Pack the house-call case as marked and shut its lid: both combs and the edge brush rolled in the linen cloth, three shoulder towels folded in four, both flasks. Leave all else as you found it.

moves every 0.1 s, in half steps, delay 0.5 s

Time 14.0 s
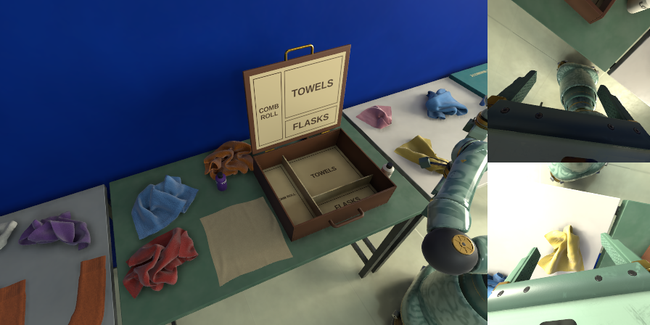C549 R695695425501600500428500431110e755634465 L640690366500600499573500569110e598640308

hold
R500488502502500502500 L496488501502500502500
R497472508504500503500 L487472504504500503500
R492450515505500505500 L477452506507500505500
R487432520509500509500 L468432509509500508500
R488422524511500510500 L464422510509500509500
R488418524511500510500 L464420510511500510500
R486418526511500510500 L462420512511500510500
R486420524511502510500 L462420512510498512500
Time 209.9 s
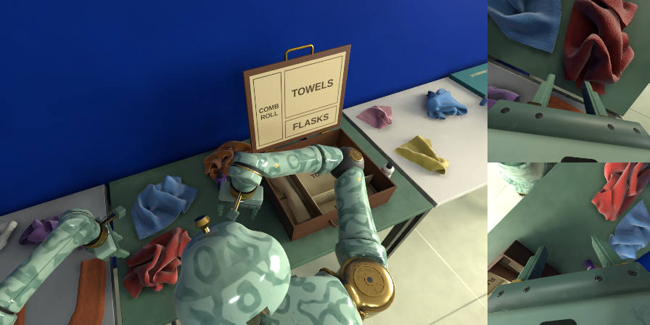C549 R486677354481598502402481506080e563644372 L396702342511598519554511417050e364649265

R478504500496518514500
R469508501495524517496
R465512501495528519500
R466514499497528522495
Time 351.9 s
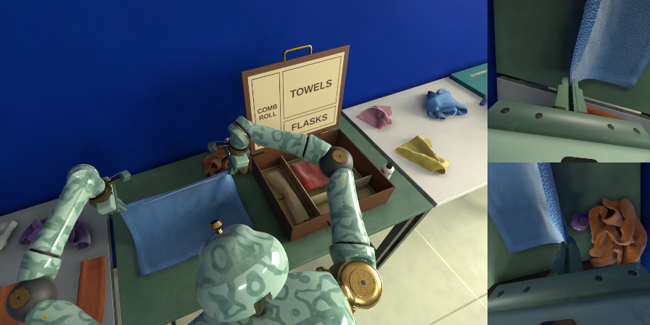C549 R479698410476597505463486592004e559651378 L390698374507598519537515408004e376659294

R515498468502500502500 L514500466502500500500e489496470
R516498466 L514498464502500500500
R516500462502500500500 L514498462502500500500
R516500464502500500500 L512498463502500500500
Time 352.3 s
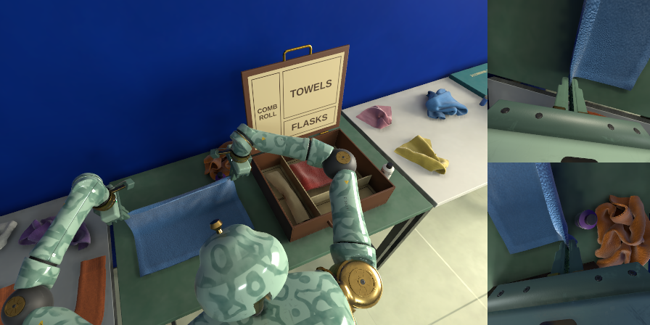C549 R481703407476597506463485592004e562653379 L392703370507598519537515408004e373661290

R516500464502500500500 L512500465502500500500
R516504466502500500500 L514504466504500501500
R513510468504500501500 L513510468504500499500
R513516468504500501500 L511514467
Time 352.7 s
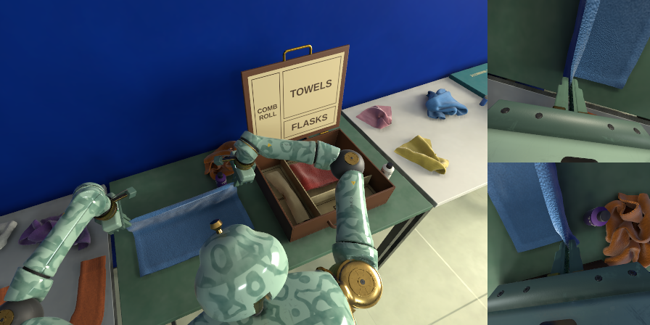C549 R484703400474596507463484592004e568654378 L395703363507598520537516408004e371661283

R513518468504500501500 L511518467504500499500
R515520470 L511520469504502499500
R513520472502500502500 L511520469504502499500
R513520472504500503500 L511520471504500499500
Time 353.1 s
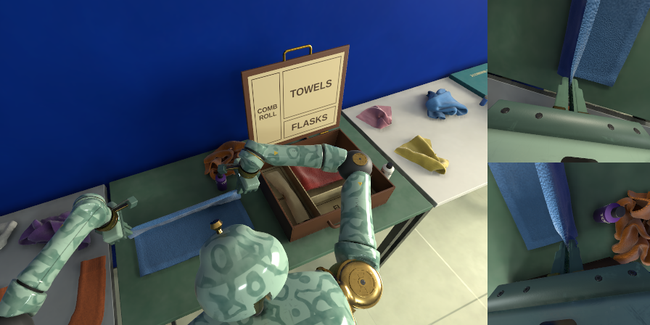C549 R487704393474596509464481591004e573654377 L397704355506597523537519409004e368661276

R513520472504500501500 L509520471504500499500
R512522474504500501500 L508522473504500499500
R512524476504500501500 L508524473504500501500
R512526476504500501500 L508526475504502501500
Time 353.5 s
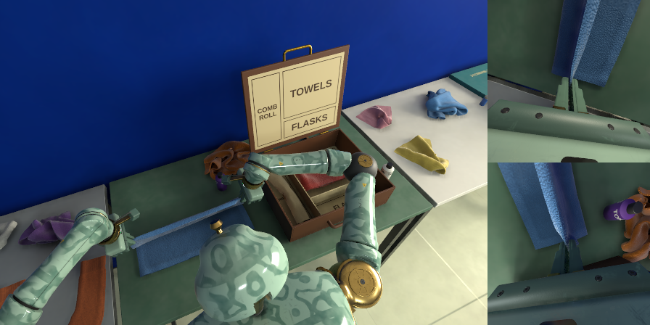C549 R490708386473596512464479591004e577656377 L400708349508596526536522409004e367664269

R512526476504500501500 L508526475506502499500
R509528479504500503500 L508528477
R509528481504500503500 L507528479504500501500
R509530481 L505528481
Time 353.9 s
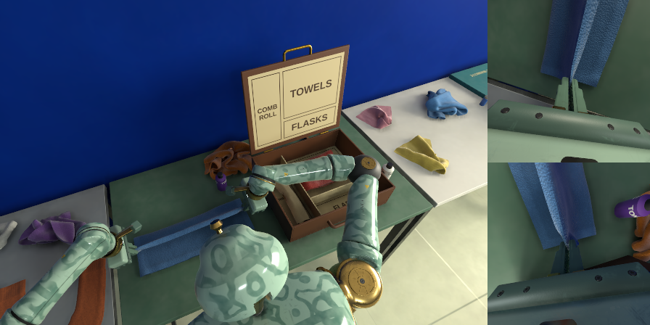C549 R492712380472595514464476590004e580658376 L402713343509595529536524410004e366667262

R509530483502500500500 L505530483
R506526487 L504526486502500502500
R506520491502500500500e500502500 L502520490
L501508496502500500500
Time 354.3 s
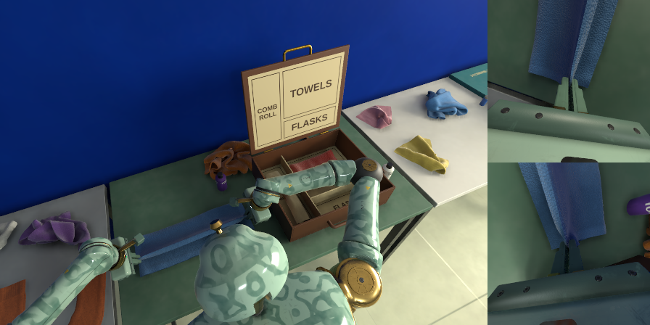C549 R494718375470594517464473589004e582661376 L404719337510594532536527411004e366670256

L498502498
hold
hold
R500500500500500500510 L498498500500500502510
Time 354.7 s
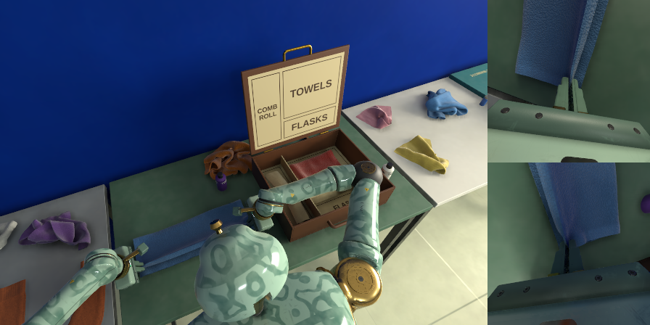C549 R496725372470594518465471589004e583664376 L406725334509594534536528411004e366672253

R502500498 L498498498500500502509
hold
R500498498502500498506 L501500496500500500507
R500498498
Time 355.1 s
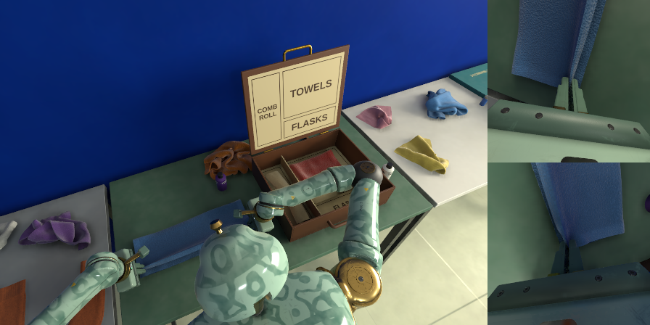C549 R496726371470593519465471589004e583664376 L406726333509593534536529411004e366672251

R501498496500500500500 L501500496
L502498498
hold
hold
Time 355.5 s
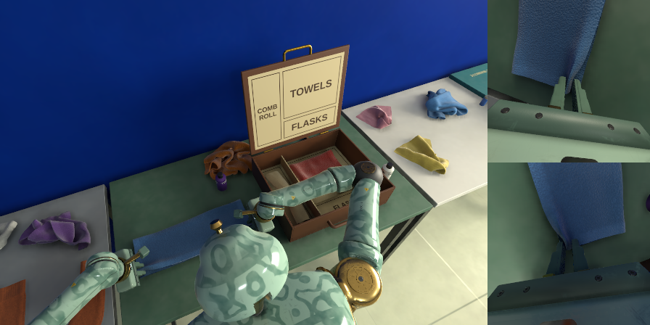C549 R496726371470594518465471589014e583664376 L406726333509594534535529411013e366672251

hold
hold
hold
R503490494 L501490492
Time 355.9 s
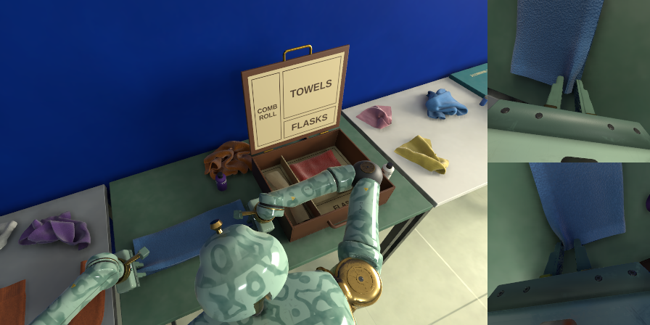C549 R496726371470594519465471589020e583664376 L406726333509594534535529411020e366672251

R508482489500500500503 L502480486500498500503
R510470487 L503472484500496500500
R510464487498498502503 L502468488498492498500
R509458495495498503500 L501468494495484495500
R508458503493496503503 L500470502491474494500
R509458509493496505500 L499474508489468494500
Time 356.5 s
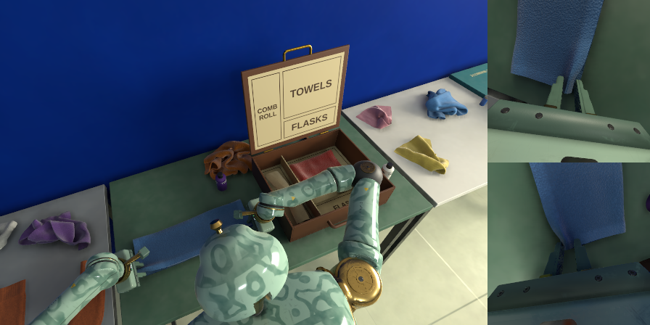C549 R496725370470594519465471589020e583664376 L406725332509594534535529411020e366672251

R508458511491496505503 L498476510489468492503
R510456514493496505500 L498476512491468492500
R510456516493496505503 L498476514491468494500
R511460518491498505500 L497480516489468494500e501478535
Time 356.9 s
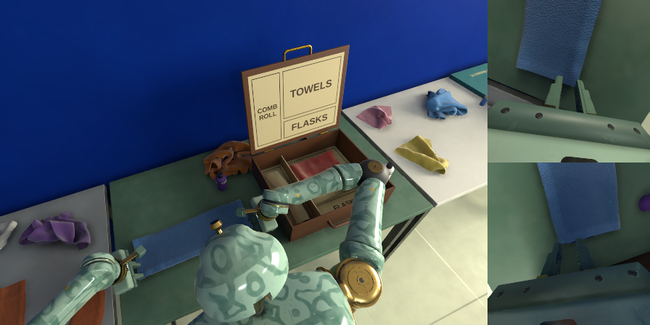C549 R498718368469593517464472589026e586660374 L406719330508594533542527413023e366670249

R511460518491498505503 L497484516489468492503
R513462518493496505500 L498486514489468492500
R514464516493496507503 L498488512491468494500
R516468517493496507500 L498494512491468494500
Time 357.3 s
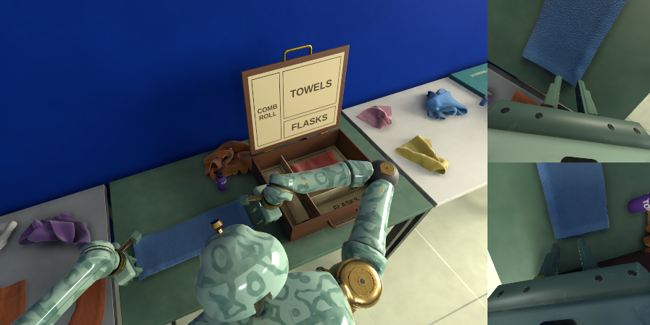C549 R500709371465593511462475589032e591658372 L406714332506596527563518424026e366668255

R518470517492496509503 L498498512491468494503
R518470517492496511500 L496498510492468497500
R518472517492496513503 L497498508494468499500
R520474517492496515500 L497500508494466499500
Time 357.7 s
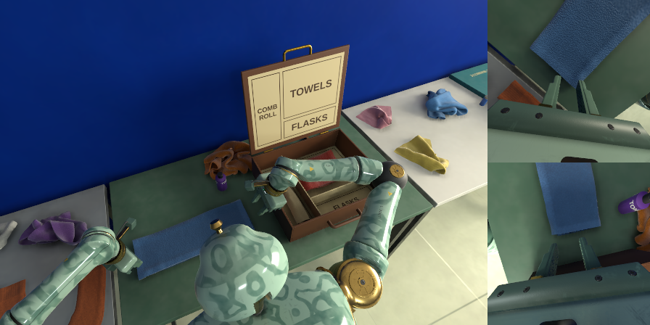C549 R503700375462592505461479590038e596657369 L405710335505598521580509440029e366664262

R521474518492496515503 L497500508494466499500
R525474518492496515500 L497500508494466499500
R527474519492498513500 L497500508494468499504
R527476519492498513500 L497502508492468499500
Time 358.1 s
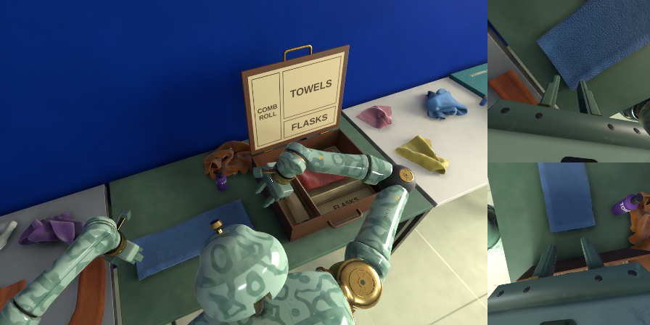C549 R506694379455590498460482590044e600658366 L404710338504599515592502461032e367662267

R527478521492496515505 L497502508492466499504
R531480521494496515500 L497504506494466499500
R533480521494496515503 L497504506494468499500
R533480521492496515500 L497504506494468499500
